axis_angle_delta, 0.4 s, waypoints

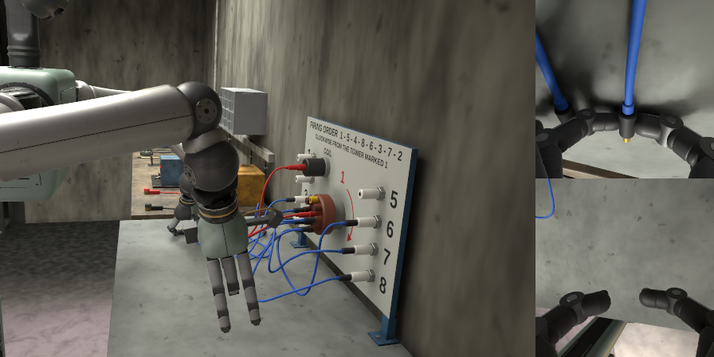R 440 -430 257, 21 34 -92, 1 -94 -35, 24, tips 0 -21 129, 23 103 129, 0 20 131, -23 103 129. L 444 459 1, -6 34 -94, -93 -36 -8, 8, tips 0 16 127, 23 -99 132, 0 -10 129, -23 -88 141. Base. Camera 297 -1124 602, 27 93 -23, 96 -26 6

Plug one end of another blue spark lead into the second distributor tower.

right position: 0.1 0.1 0.0; gripper: 2.4; thumb: 0.0 0.0 0.0; index: 0.0 0.1 -0.1; middle: 0.0 0.1 0.0; ring: 0.0 0.0 0.0
left position: -0.1 -1.7 4.9; rotation: -0.31 0.14 -0.94 1.7; gripper: 0.0; thumb: 0.0 -1.7 -1.0; index: 0.0 1.2 0.8; middle: 0.0 2.5 -1.7; ring: 0.0 -0.1 -0.1
base: 0.0 0.0 0.0
